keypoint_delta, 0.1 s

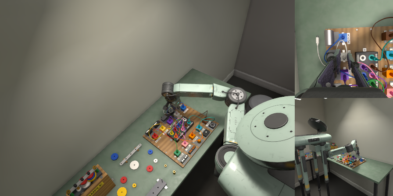R 60 1033 834, 21 95 21, 69 0 -72, 18. Base. Camera 1129, -10 73 67, 99 14 0

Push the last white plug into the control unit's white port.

R497456510514502489497502465 B500500500
